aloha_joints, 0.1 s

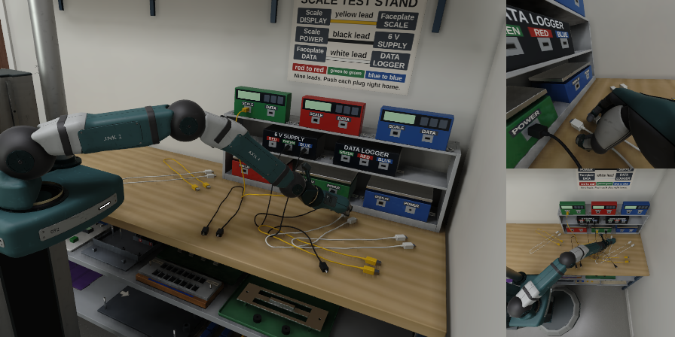R joints -46 74 55 -7 62, 611 624 35, -2 74 -67, 100 2 0, 17, tips 16 24 124, 15 69 125, 6 44 74. Torso joints 638. Base. Camera 798 -456 584, -39 84 -37, 90 44 5
[-0.802, 1.295, 0.960, -0.124, 1.074, 0.18, 0.016, 0.024, 0.124, 0.015, 0.069, 0.125, 0.006, 0.044, 0.074, 0.638, 0.000, 0.000, 0.000]

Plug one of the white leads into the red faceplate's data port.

[-0.803, 1.304, 0.941, -0.114, 1.074, 0.18, 0.016, 0.025, 0.124, 0.015, 0.069, 0.125, 0.006, 0.044, 0.074, 0.638, 0.000, 0.000, 0.000]
